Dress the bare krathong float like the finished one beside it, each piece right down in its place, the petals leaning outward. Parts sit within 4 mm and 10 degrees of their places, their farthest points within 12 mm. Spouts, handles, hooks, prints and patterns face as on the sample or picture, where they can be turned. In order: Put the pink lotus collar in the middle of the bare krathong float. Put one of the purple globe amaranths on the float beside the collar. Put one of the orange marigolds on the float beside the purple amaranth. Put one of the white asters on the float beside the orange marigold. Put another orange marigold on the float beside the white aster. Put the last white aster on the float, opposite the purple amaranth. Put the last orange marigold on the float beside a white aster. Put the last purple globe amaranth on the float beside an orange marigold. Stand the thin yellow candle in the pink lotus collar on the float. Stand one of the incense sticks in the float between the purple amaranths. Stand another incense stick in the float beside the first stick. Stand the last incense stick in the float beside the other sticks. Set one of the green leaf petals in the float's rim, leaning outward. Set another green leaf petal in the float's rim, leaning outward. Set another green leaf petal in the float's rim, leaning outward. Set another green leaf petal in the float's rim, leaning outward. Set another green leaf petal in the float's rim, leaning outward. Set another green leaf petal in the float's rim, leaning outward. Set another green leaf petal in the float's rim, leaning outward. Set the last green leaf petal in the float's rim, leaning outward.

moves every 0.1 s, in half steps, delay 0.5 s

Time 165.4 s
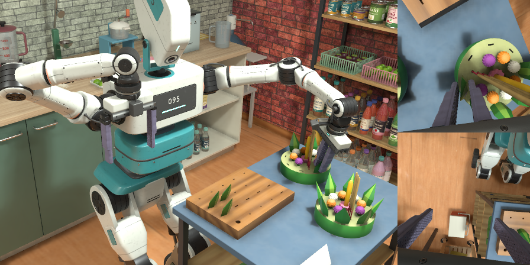C527 R459664532500600500574500567128e386614534 L613712600490597523464475590022e588643652

L476444464498478498500e487470474
L444452446495452497500
L429464439493428493500
L427476443492414491500
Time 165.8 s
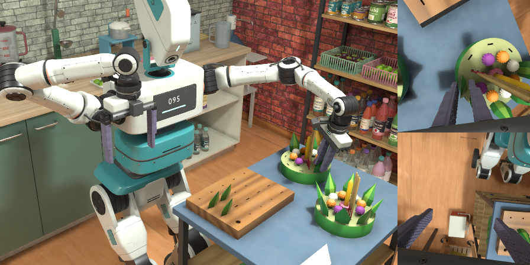C527 R459664532500600500574500567128e386614534 L613708599490597523463475590022e587640651

L433486452492404489500
L438490457493400487500e495472525
L439490461495398487500e491466514
L440492463497398486500e486466501
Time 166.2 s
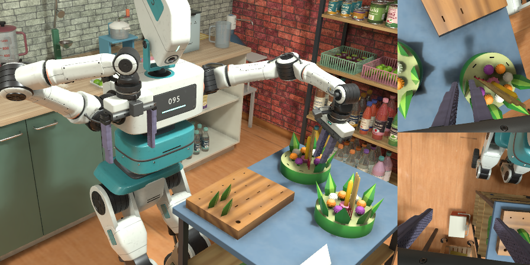C527 R459664532500600500574500567128e386614534 L603696588487598515435480573022e584635647

L440494465502398487500e479464486
L438494467504398487500e471458469
L439496469506398489500e465458456
L437496472508398490500
